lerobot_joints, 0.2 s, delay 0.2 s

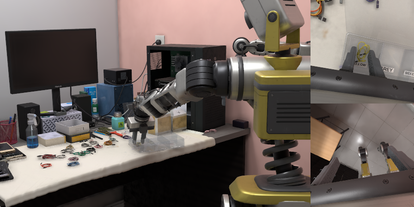R joints 97 2 -85 85 -83 96 -96, 397 68 240, 0 0 -100, 0 -100 0, 110. L joints 60 31 -36 28 40 -60 15, 633 481 21, 36 18 -91, 44 -90 0, 27. Torso joints 384. Camera -1157 265 544, 98 8 -19, 7 -100 -2
{"right_j1.pos": 97.0, "right_j2.pos": 2.2, "right_j3.pos": -84.8, "right_j4.pos": 85.1, "right_j5.pos": -83.4, "right_j6.pos": 96.0, "right_j7.pos": -96.4, "right_grip.pos": 100, "left_j1.pos": 59.9, "left_j2.pos": 31.2, "left_j3.pos": -35.9, "left_j4.pos": 27.9, "left_j5.pos": 40.3, "left_j6.pos": -59.9, "left_j7.pos": 14.8, "left_grip.pos": 25, "t1.pos": 384.0}

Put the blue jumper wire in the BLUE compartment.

{"right_j1.pos": 97.1, "right_j2.pos": 2.2, "right_j3.pos": -84.8, "right_j4.pos": 85.2, "right_j5.pos": -83.4, "right_j6.pos": 96.0, "right_j7.pos": -96.3, "right_grip.pos": 100, "left_j1.pos": 59.6, "left_j2.pos": 32.6, "left_j3.pos": -35.8, "left_j4.pos": 31.7, "left_j5.pos": 40.1, "left_j6.pos": -62.5, "left_j7.pos": 16.2, "left_grip.pos": 25, "t1.pos": 384.0}
